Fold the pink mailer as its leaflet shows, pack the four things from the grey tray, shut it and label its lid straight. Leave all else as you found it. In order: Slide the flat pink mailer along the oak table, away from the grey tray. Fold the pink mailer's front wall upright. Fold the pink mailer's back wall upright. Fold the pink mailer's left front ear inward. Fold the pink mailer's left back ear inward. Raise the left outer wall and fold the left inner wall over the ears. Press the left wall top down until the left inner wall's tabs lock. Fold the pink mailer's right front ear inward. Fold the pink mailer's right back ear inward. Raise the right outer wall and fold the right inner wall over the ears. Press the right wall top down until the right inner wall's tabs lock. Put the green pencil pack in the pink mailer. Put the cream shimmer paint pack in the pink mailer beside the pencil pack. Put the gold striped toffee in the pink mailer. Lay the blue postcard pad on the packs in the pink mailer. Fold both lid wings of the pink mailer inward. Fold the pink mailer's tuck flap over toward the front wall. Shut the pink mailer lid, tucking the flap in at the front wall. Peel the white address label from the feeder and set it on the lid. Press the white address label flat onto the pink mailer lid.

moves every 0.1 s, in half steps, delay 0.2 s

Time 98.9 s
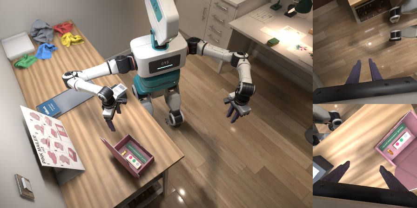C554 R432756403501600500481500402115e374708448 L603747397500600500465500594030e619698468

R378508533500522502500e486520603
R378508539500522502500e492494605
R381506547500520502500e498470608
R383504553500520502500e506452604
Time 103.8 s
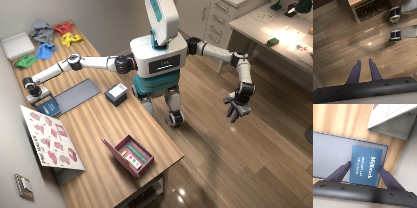C554 R305782450500600500425500434105e369710489 L603747397500600500465500594030e619698468

R596440526
R615456505498498498500e533492580
R619472475500490498500e525500553
R617484451500482496500e511500521
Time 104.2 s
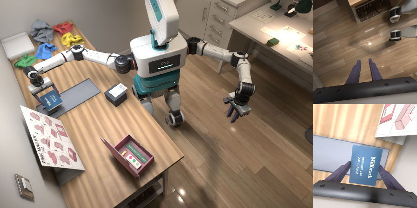C554 R318765455499600500425499434105e374704506 L603747397500600500465500594030e619698468

R614492435500480496500e500500500
R610496429500480498500e493502488
R610496425500480498500e486500475
R610496425500478496500e480502459
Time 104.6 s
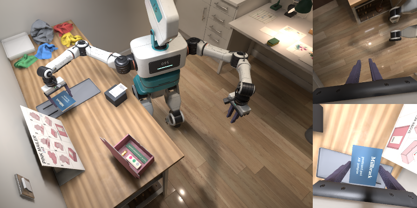C554 R343761447499600500432499426105e377704513 L603747397500600500465500594030e619698468

R610496425500478496500e477502449
R610496425498480498500e476502437
R610496427500480498500
R610494429500478498500
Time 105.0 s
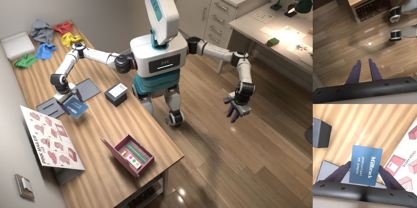C554 R367760431499600500445500417105e373704505 L603747397500600500465500594030e619698468

R612496435500478498500
R613494439498480498500
R617494447498480498500e496512392
R620494455500480498500
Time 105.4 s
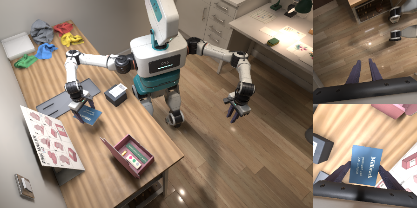C554 R391759416499600500459500409105e369703486 L603747397500600500465500594030e619698468

R622494461500480500500
R624494471500478500500
R625492479500478498500
R627492484500480498500
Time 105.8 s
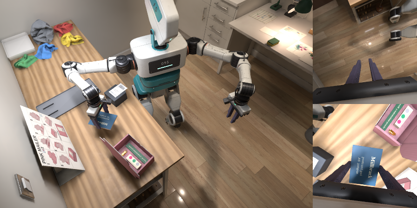C554 R417757406499600500473500404105e370705461 L603747397500600500465500594030e619698468

R628492492500480498500
R626492499500480498500e570508390
R610492504500482498500e571502408
R588494505500486498500e564500430
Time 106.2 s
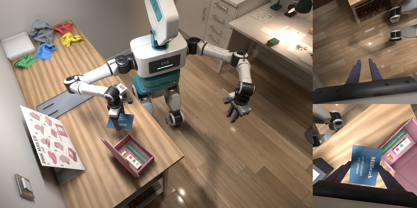C554 R445756403499600500489500401105e381709434 L603747397500600500465500594030e619698468

R552498503500492498500e538500462
R518498501
hold
hold
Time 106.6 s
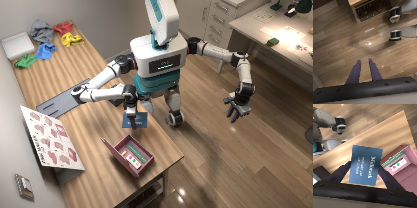C554 R464755404499600500499500400105e394709418 L603747397500600500465500594030e619698468

hold
Re498488502 Le500500500
R500500500e494474506
Re492468508
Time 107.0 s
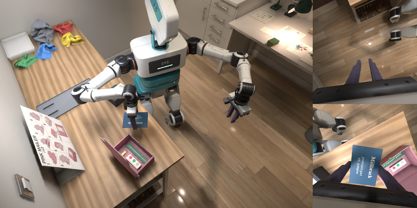C554 R464754404500600500499500400105e394709419 L603747397500600500465500594030e619698468

R500500500e494466508
Re496466508
Re495464510
Re497466510
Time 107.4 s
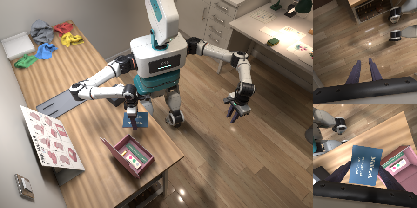C554 R464755404500600500499500400105e393703420 L603747397500600500465500594030e619698468

Re500468508
Re500468508
Re499468510
hold
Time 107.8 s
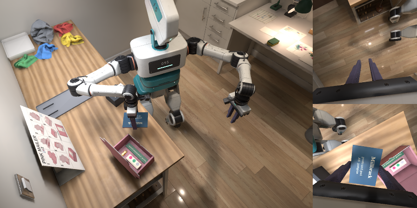C554 R464755404500600500499500400105e392695422 L603747397500600500465500594030e619698468

hold
hold
B501500501
B506500508
B513500519
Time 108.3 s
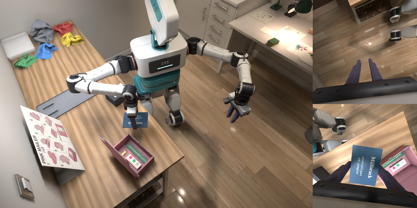C554 R464755404500600500499500400105e392691423 L603747397500600500465500594030e619698468

B522501532
R502500498500498502500 L504502500 B529501543
R504500498 B536502552
R502500498500500500500e502492502 B541502560
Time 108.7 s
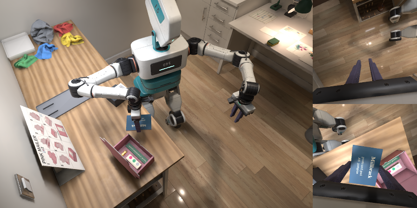C554 R472754397500600500504500400105e399691413 L610747398500600500460500592030e623698470

L502502500 B546503567
R502500500 B549503573
L502500502 B551503576
B552504576
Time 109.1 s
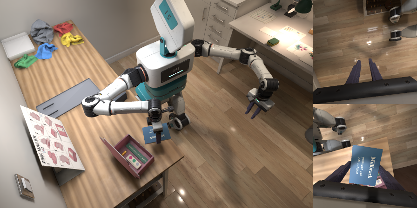C554 R500755378500600500523500403105e425690381 L636747404500600500444500583030e635698477

R500498500 B551504575
B549504572
B546503568
B541502561
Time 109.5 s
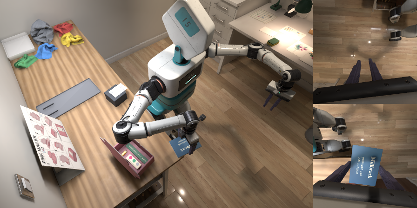C554 R540755361500600500545500411105e467690347 L667747419500600500427500568030e649698490

B536502553
B529501543
L498500498 B522501532
B514500520
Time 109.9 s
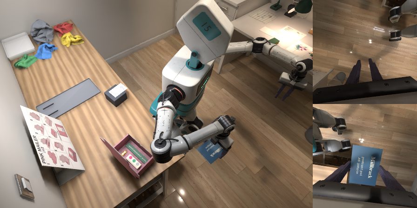C554 R575755355500600500561500421105e506690327 L689747435499600500415500553030e658698502

R496498500 B506500509
L498498498
hold
R500500500
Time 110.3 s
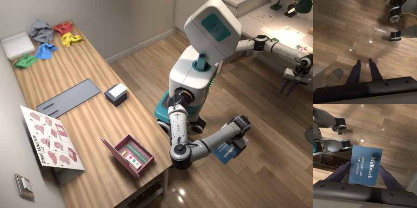C554 R588755355500600500566500425105e521690321 L696748442499600500412499547030e660698506

hold
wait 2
B500500499
B500500495
B500500490
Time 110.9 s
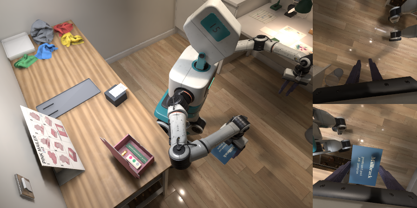C554 R588754355500600500566500425105e521690322 L695747442500600500412500547030e660698506

B500500484
B500500478
L500500498 B500500472
B500500466
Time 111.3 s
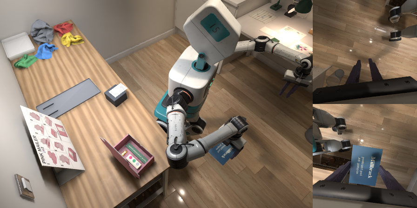C554 R585755353500600500564500423105e517690322 L695747438500600500413500549030e662698502

B500500461
R498500500 B500500457
B500500452
B500500447
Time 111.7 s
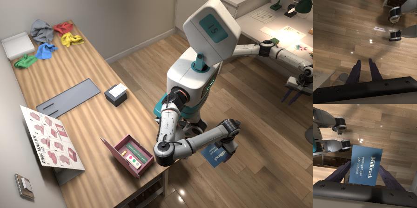C554 R574755350500600500556500417105e503690326 L692747422499600500418499558030e666698490

L498500498 B500500442
B500500438
B500500434
R498498500 B500500431
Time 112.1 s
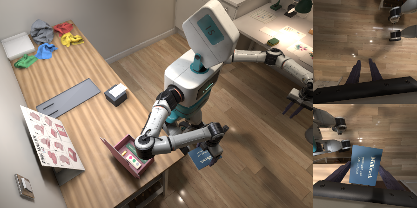C554 R557755346500600500542500409105e483690334 L685747399499600500429499570030e669698470

B500500428
B500500425
R500500500 B500500422
B500500420
